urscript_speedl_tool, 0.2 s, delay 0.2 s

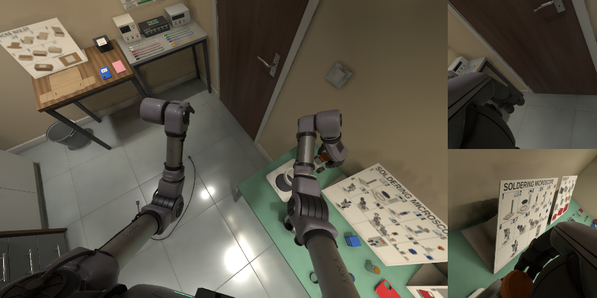R 457 645 258, 0 100 0, 78 0 -63, 36, tips 14 21 124, 23 72 125, 5 72 125, -13 67 122, -32 67 109. L -164 570 394, 0 100 0, -23 0 -97, 96, tips 15 12 123, 26 -105 124, 5 -106 125, -16 -106 122, -40 -102 103. Base. Head 13 65. Camera 922, 0 91 42, 100 0 0

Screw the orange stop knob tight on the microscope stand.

speedl(in_tool([0.003, 0.002, 0.003, 0.00, 0.00, -1.42]), a=5) # right
rq_move(150) # right
set_thumb([0.000, -0.005, 0.001]) # right
set_index([0.000, 0.005, 0.001]) # right
set_middle([0.000, 0.008, 0.000]) # right
set_ring([0.000, 0.005, 0.000]) # right
set_little([0.000, 0.007, 0.000]) # right
speedl(in_tool([0.000, 0.000, 0.000, 0.00, 0.00, 0.00]), a=5) # left
rq_move(0) # left
set_thumb([0.000, 0.000, 0.000]) # left
set_index([0.000, 0.000, 0.000]) # left
set_middle([0.000, 0.000, 0.000]) # left
set_ring([0.000, 0.000, 0.000]) # left
set_little([0.000, 0.000, 0.000]) # left
set_base([0.000, 0.000, 0.00])
set_head([0.00, 0.00])
